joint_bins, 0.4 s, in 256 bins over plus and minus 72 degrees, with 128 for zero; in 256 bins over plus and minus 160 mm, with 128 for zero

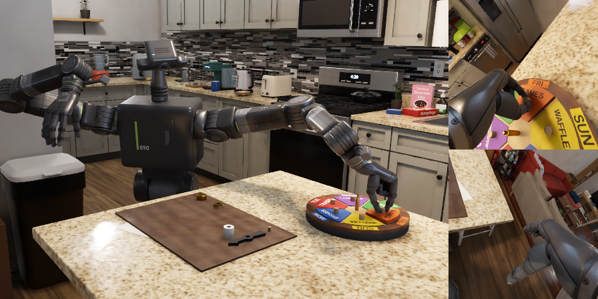R joints 122 48 -76 122 -93 99 -106, 411 -155 193, 0 0 -100, 100 0 0, 96, tips 15 -12 123, 21 106 124, 4 106 125, -13 107 122, -28 104 102. L joints -39 111 33 59 68 -84 98, 415 758 55, 5 10 -99, 35 -93 -8, 3, tips 15 -33 124, 16 -57 125, 7 -45 63, -11 -43 56, -22 -42 51. Torso joints 223. Base. Camera 1620 566 484, -95 -19 -23, -20 98 1

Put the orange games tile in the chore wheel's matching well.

128 128 128 128 128 128 128 255 128 128 128 128 128 128 128 128 128 128 128 128 128 128 128 120 132 131 116 139 129 118 0 128 128 128 128 128 128 128 128 128 128 128 128 128 128 128 128 128 128 128
